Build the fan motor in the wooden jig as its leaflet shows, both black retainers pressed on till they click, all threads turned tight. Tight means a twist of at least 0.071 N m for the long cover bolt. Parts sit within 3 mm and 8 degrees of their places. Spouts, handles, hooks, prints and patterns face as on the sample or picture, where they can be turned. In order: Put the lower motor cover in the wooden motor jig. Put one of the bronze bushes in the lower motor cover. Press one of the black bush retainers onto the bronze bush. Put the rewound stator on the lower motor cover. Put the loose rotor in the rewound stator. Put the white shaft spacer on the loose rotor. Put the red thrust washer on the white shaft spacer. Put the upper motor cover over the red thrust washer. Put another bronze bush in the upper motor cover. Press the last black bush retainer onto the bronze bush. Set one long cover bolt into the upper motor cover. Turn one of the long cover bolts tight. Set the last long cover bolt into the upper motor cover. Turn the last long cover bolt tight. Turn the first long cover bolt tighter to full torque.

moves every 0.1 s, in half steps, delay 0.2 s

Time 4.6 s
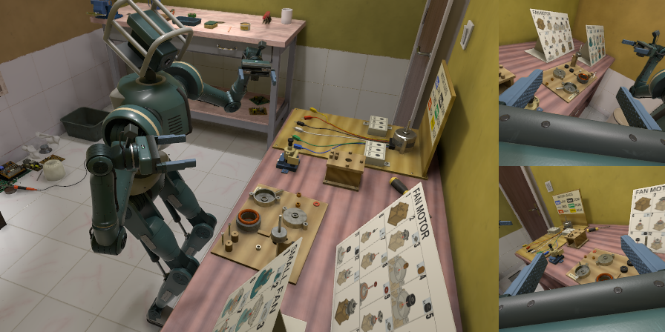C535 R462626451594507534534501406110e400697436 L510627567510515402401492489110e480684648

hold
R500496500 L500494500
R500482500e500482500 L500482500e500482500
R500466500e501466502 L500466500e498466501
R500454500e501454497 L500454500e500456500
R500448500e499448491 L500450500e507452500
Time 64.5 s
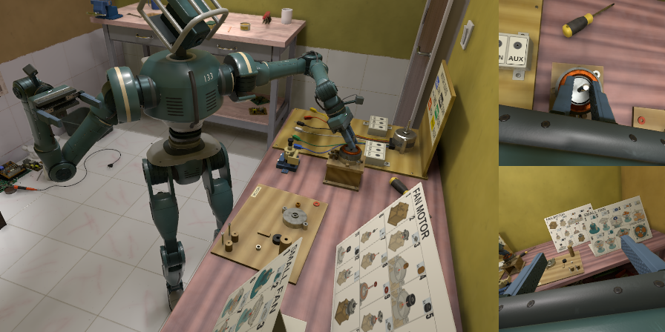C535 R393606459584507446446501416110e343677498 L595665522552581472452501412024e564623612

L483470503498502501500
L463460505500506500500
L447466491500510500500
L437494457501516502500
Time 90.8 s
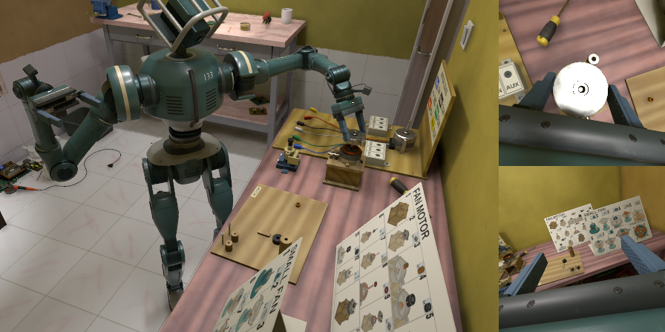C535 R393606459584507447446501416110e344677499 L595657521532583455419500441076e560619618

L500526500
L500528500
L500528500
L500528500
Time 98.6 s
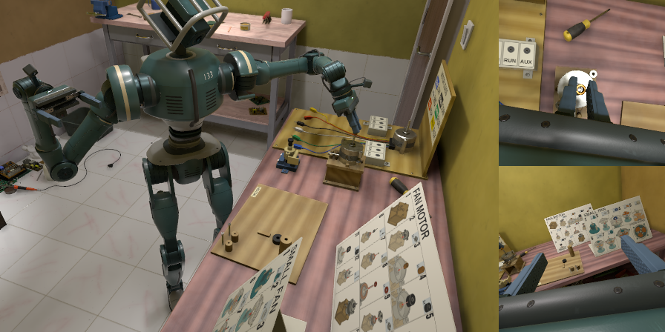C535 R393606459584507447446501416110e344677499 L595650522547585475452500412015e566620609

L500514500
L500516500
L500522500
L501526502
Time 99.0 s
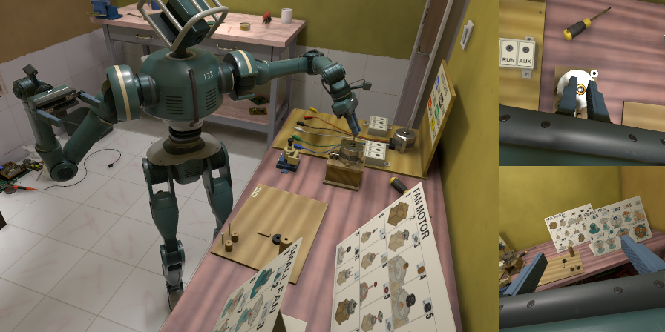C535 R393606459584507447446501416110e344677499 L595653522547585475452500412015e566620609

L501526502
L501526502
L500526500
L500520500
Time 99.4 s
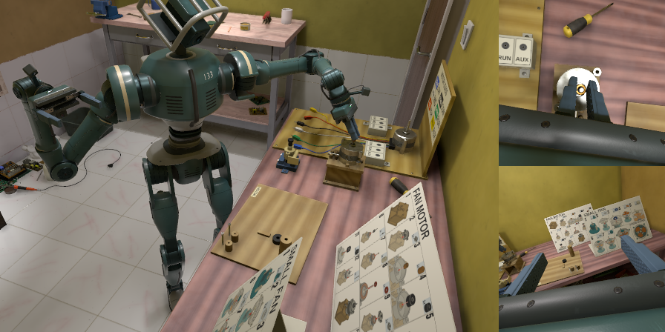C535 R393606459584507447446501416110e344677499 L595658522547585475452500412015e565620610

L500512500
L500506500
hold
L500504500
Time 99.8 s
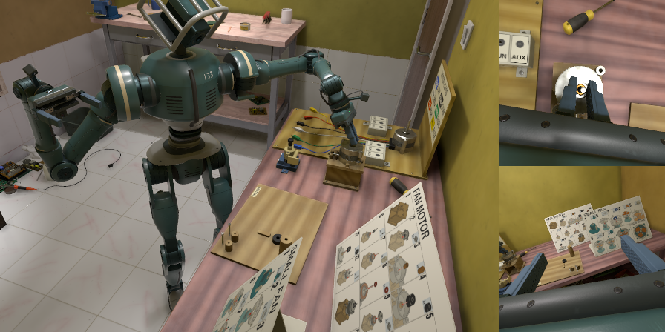C535 R393606459584507447446501416110e344677499 L595662522547585475452500412015e565620611

hold
hold
L500500500
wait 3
L500500500500500500527
L500502500
hold
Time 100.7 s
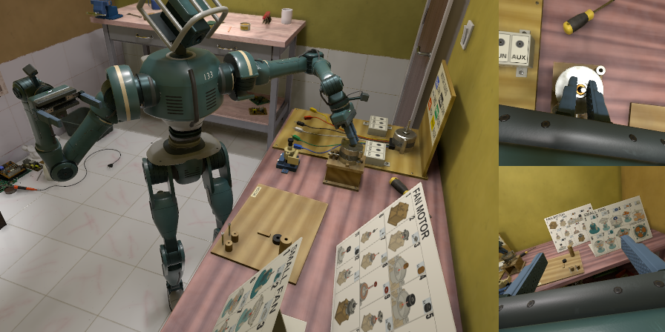C535 R393606459584507447446502416110e344677499 L595662522547585475452500412015e565620611

hold
hold
hold
L498494501
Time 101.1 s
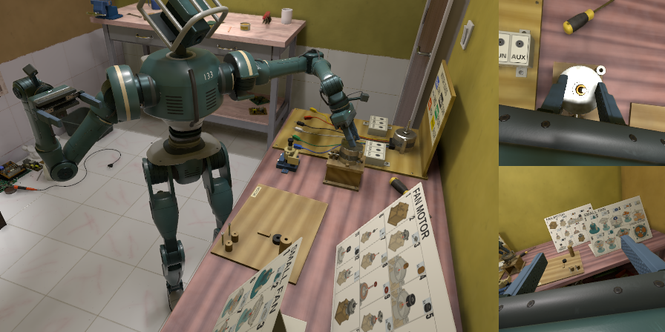C535 R393606459584507447446501416110e344677499 L595662522547585475452500412042e565620611

L495482503
L487464506
L470446509500504500500
L453450497500508500500
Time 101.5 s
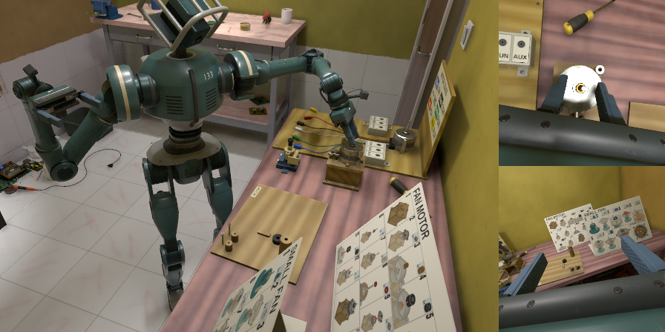C535 R393606459584507447446501416110e344677499 L594658523547585475452500412042e565620611

L442486461499510498500
L437518426499514498500
L439534415500514500500
L439538415500514500500
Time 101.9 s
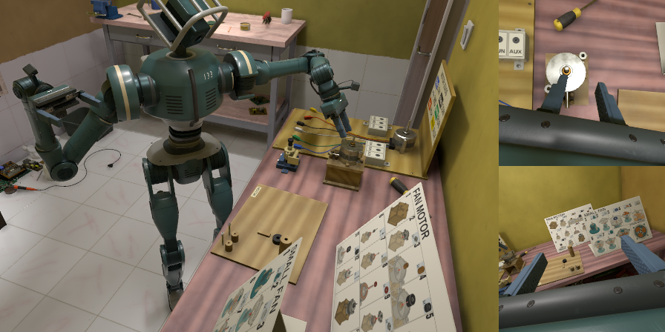C535 R393606459584507446446501416110e344677499 L584653517546584471447500415042e566620608

L440538420499514498500
L439538418499514498500
L440540417499514498500e508524408
L439540415497516499500
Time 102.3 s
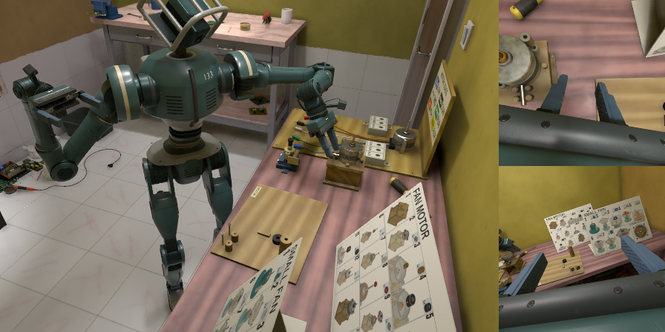C535 R393606459584507446446501416110e344677499 L570661499543584466438500422042e572626589

L439536418497516499500
L440538420500514500500
L439538418500514500500
L439538418497516499500
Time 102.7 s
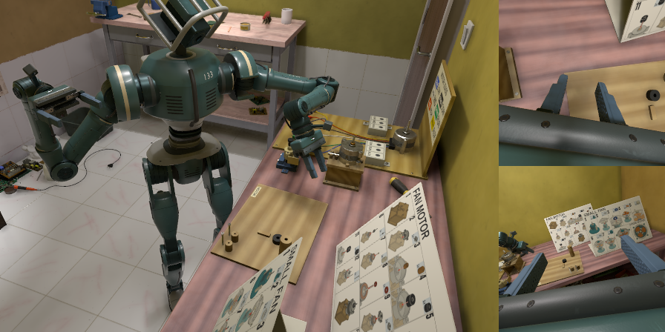C535 R393606459584507446446501416110e344677499 L557670480539583461429500429042e573632569

L439538418497516499500
L442538419497514499500e468518423
L439538418497514499500
L439536418497514499500
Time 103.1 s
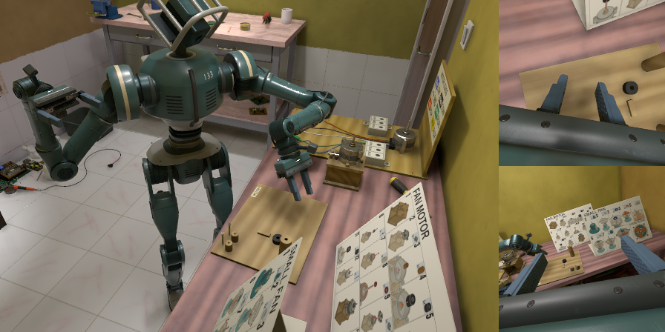C535 R393606459584507446446501416110e344677499 L543679462535583456422500438042e567639550

L441536421499514498500
L449532430499514498500
L459526443498512501500
L475516464498506501500
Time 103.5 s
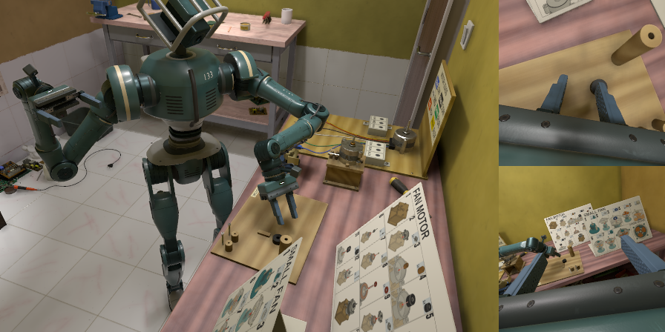C535 R393606459584507446446502416110e344677499 L530687444531582452416501446042e558643533

L490506485
L498502497
hold
hold
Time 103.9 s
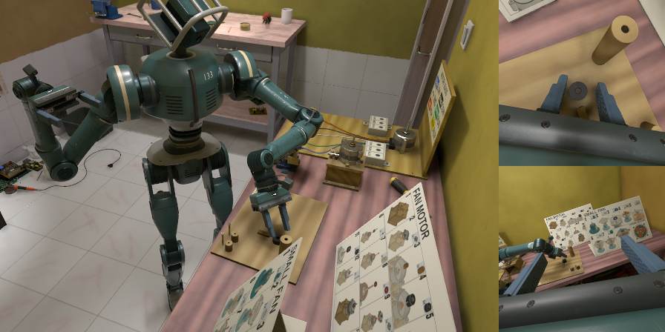C535 R393606459584507446446501416110e344677499 L525690438529582450414500450042e552645526

Le503494501
Le506478498
Le510464496
hold
hold
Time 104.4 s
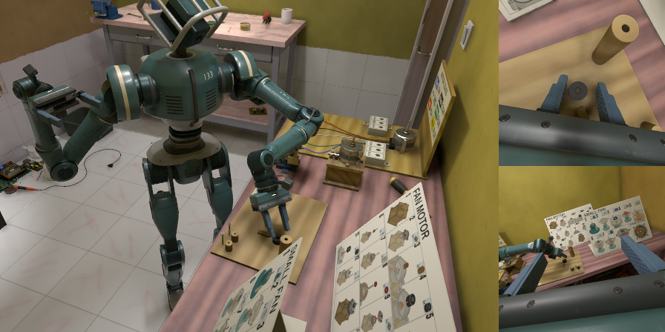C535 R393606459584507447446501416110e344677499 L525690438529582450414500450042e553643526

hold
L499514503e500498500
L499528503
L501530502
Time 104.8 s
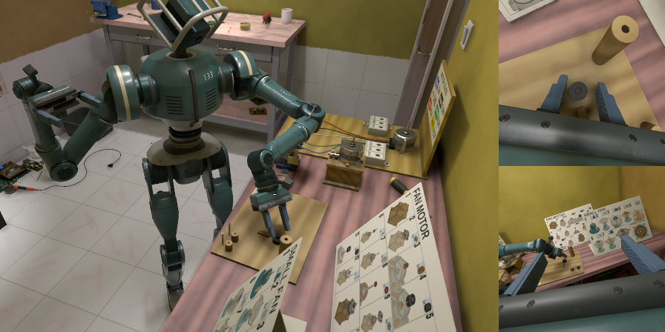C535 R393606459584507447446502416110e344677499 L525690438529582450414500450042e553640526

L500526500
L500520500
L498514501
L500508500
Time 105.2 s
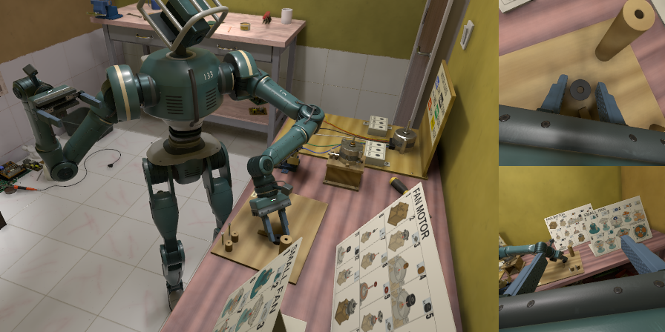C535 R393606459584507447446501416110e344677499 L525697438529582450414500450042e553642526

hold
L500500500
hold
L500498500500500500480
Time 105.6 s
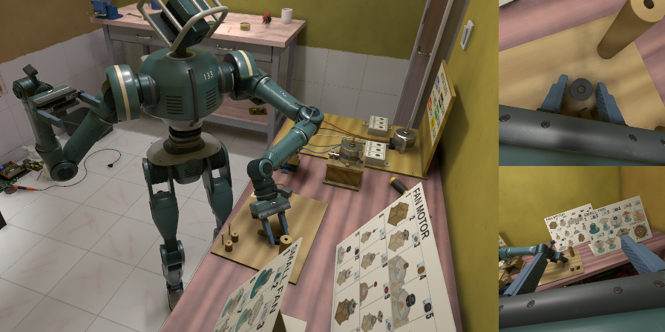C535 R393606459584507447446501416110e344677499 L525698438529582450414500450042e552643526

hold
hold
L500500500
hold
hold
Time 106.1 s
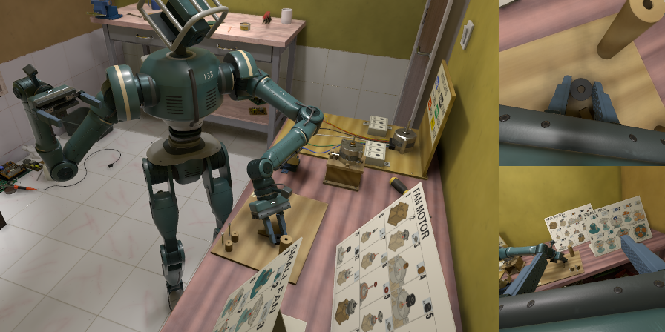C535 R393606459584507447446501416110e344677499 L525698438529582450414500450031e552643526

L500498500
L500480500
L503460505500498500500
L524454530500494500500
L547452556500488500500
L560452569500486500500
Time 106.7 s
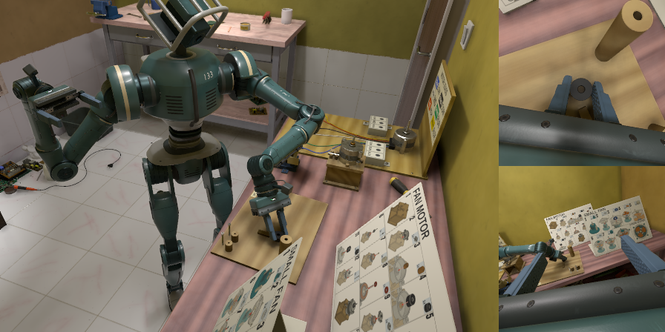C535 R393606459584507446446502416110e344677499 L526692439529582451414500449031e555640528

L563456574500484500500
L564456575500484500500
L565456577502484499500e539470573
L565456577503484501500e534470576
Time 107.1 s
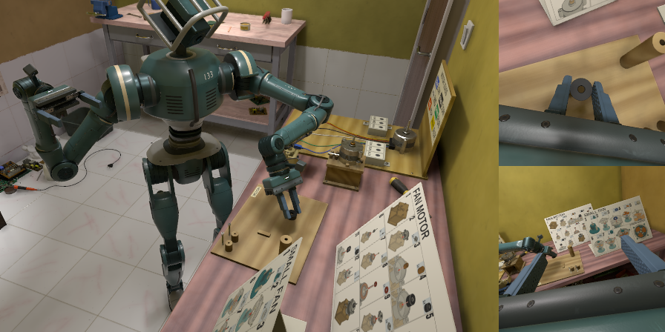C535 R393606459584507447446501416110e344677499 L537683452534582453419499441031e563636539

L564458575503484501500e529476579
L564456575500484500500e523472578
L563458574500484500500
L564456575502484499500
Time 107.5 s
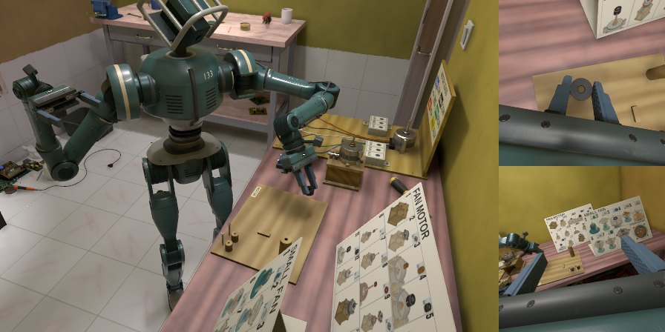C535 R393606459584507447446501416110e344677499 L553672472540582458428500431031e572629560

L564454575502484499500
L565456577500484500500
L564456575500484500500
L562456576500486500500
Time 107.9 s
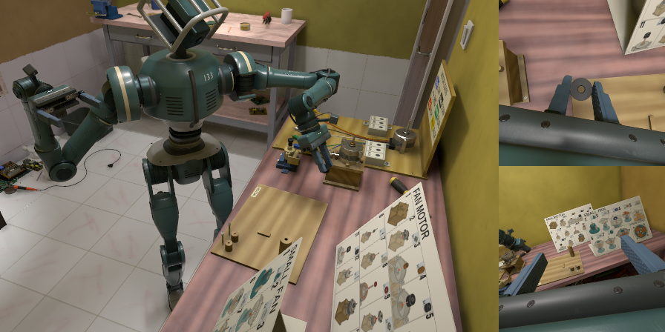C535 R393606459584507447446501416110e343677499 L566663486544582463436500423031e574626574

L564456575500484500500
L564458575500484500500
L561464575502486499500
L562482572502490499500
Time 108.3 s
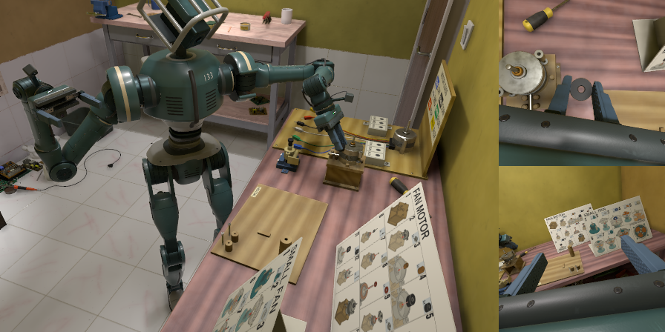C535 R393606459584507447446501416110e343677499 L580653503548582468445499416031e572623592

L555508565500494500500
L536528541
L516536518
L504524502
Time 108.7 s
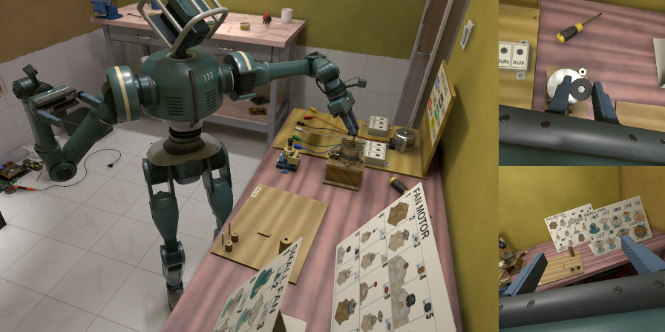C535 R393606459584507447446501416110e343677499 L593649519550582472452500412031e567622607

L500508500
hold
hold
L500506500
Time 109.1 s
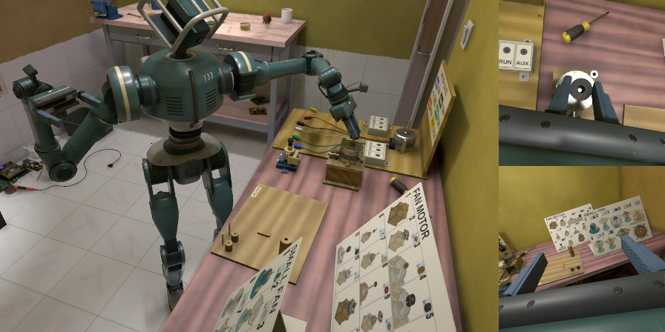C535 R393606459584507447446501416110e343677499 L595654522550582472452500412031e565622611

L500510500
L500512500
L500514500
L500518500
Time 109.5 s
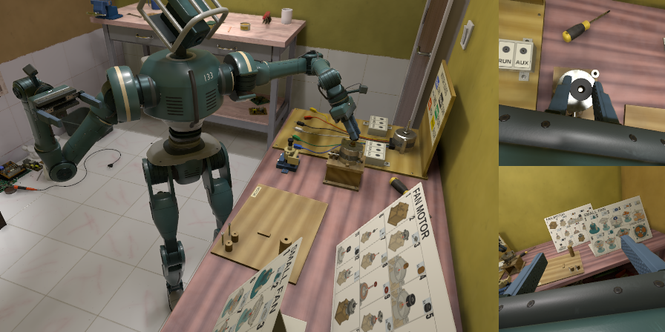C535 R393606459584507447446501416110e343677499 L595656522551582473452500412031e565622611

L499522503
L501524502
L501522502
L501522502
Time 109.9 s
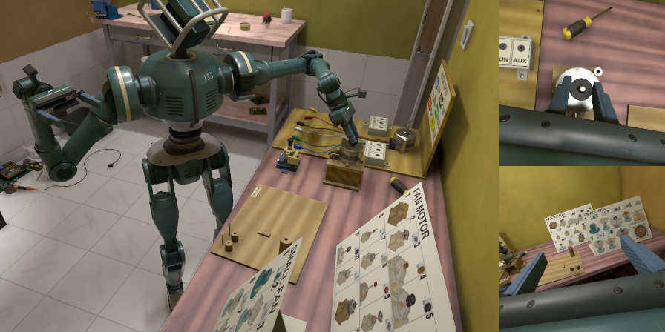C535 R393606459584507447446501416110e343677499 L595660522551582472452500412031e564622612

L500520500
L500524500501498502500
L500528500
L500534500503500505500
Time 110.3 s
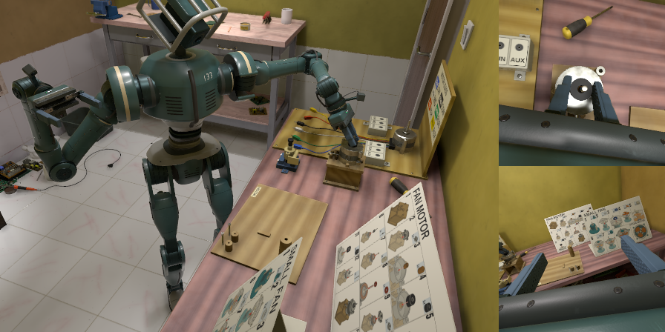C535 R393606459584506447446502416110e343677499 L595662522552581472453500412031e564622612

L500538500
hold
L501536502
L501524502
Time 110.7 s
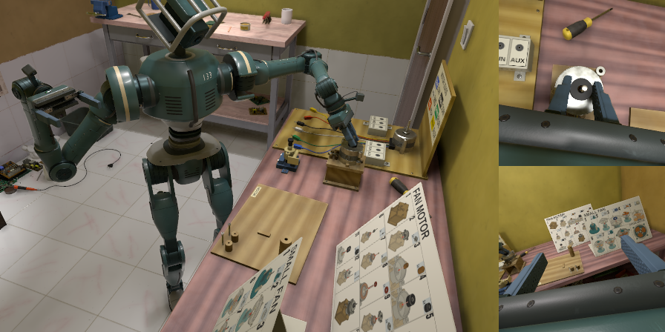C535 R392606459584506447446502416110e344677499 L595663522553580472453500412031e564621612

L501510502
L500508500
L500506500
hold
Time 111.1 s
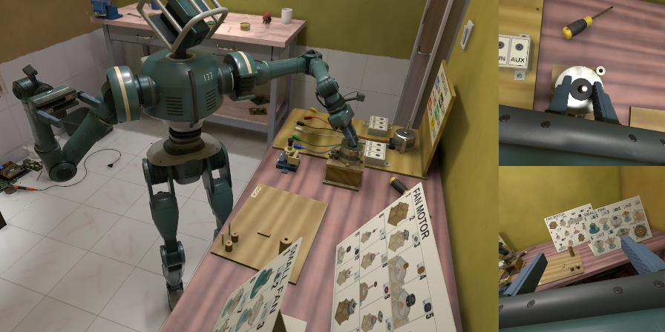C535 R393606459584507446446501416110e343677499 L595663522551581472453500412031e564622612

hold
L500500500500500500500
hold
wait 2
L500502500500500500510
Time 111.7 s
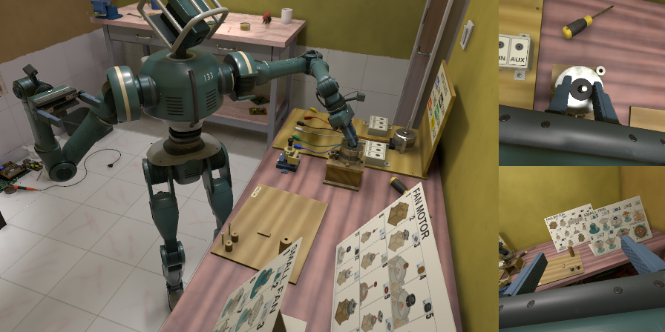C535 R393606459584507446446501416110e343677499 L595663522551581472453500412031e564622612

L500504500501500502508
L499504503
L501502502501500502500
L498496501
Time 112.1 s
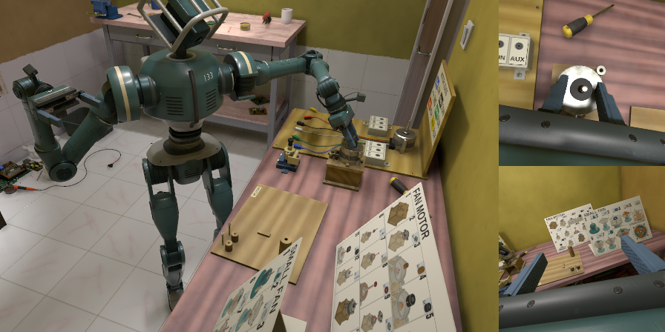C535 R393606459584507446446501416110e343677499 L595663522551582473453500412039e564622612

L494482502
L483468503
L461460506502500503500
L439466494504500507500
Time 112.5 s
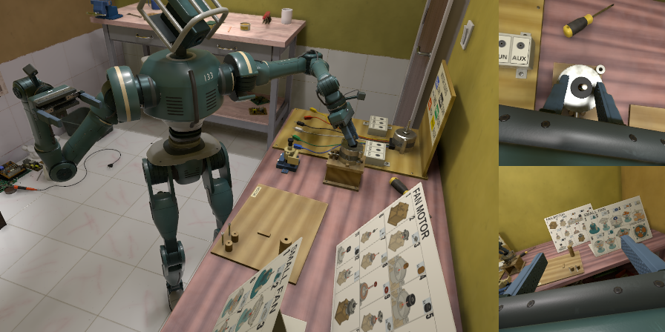C535 R393606459584507446446501416110e343677499 L594659523550582473453500412039e564621612

L425490464505500508500
L419514440506500510500
L418522431507500512500
L418522431506500513500
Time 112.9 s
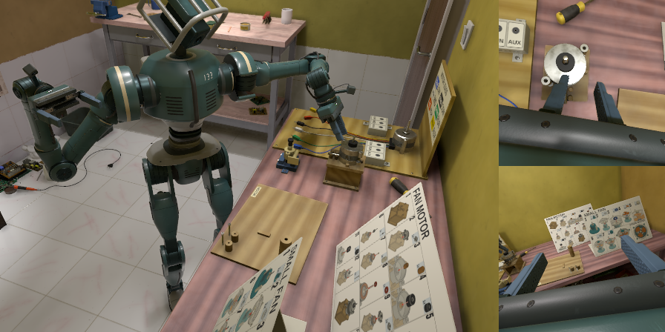C535 R393606459584507446446501416110e343677499 L578657516545586476453500412039e569623601

L418522431506500513500
L418522431506500513500e509508388
L417522429507500512500e501506386
L417522429506500510500
